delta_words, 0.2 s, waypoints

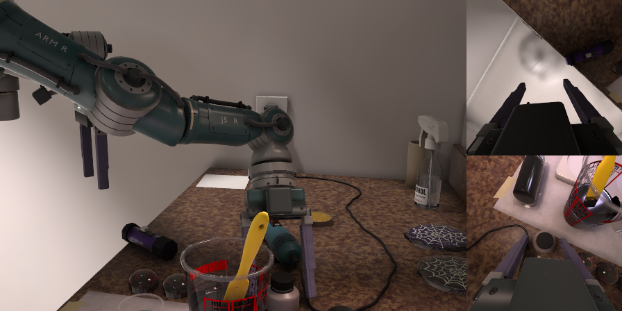R 66 336 599, 6 86 -50, -99 0 -12, 68. L -252 253 862, 0 100 0, 53 0 -85, 80. Camera 359, 0 24 97, 100 0 0

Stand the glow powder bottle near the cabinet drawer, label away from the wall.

R left 1 up 1 away 1 tipaway 0 close 40 L right 0
